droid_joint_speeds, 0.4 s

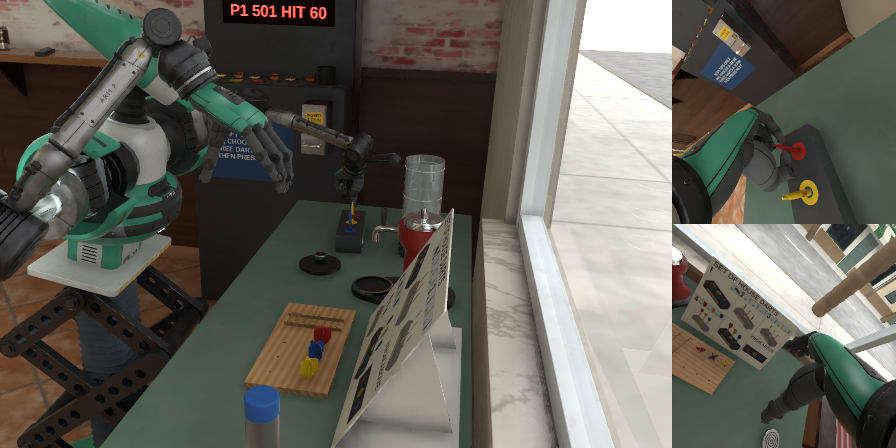R joints 112 79 -50 117 93 -105 36, 403 -326 406, 0 0 -100, 100 0 0, 96, tips 15 -12 123, 21 106 124, 4 106 125, -13 107 122, -28 104 102. L joints 113 74 -114 95 64 -102 121, 452 512 78, -9 -3 -100, 22 -97 0, 5, tips 17 -32 106, 18 -62 108, 7 -43 74, -10 -40 66, -21 -39 59. Torso joints 198. Base. Camera 662 -1153 669, -14 92 -36, 99 16 2

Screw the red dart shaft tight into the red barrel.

[0.00, 0.01, 0.00, 0.00, 0.00, 0.00, 0.00, 0.00, 0.000, 0.000, 0.000, 0.000, 0.000, 0.000, 0.000, 0.000, 0.000, 0.000, 0.000, 0.000, 0.000, 0.000, 0.000, -0.17, -0.27, 0.14, -0.53, 0.48, -0.28, 0.70, 0.94, 0.000, 0.000, 0.000, 0.000, 0.000, 0.000, 0.000, 0.000, 0.000, 0.000, 0.000, 0.000, 0.000, 0.000, 0.000, 0.001, 0.000, 0.000, 0.000]
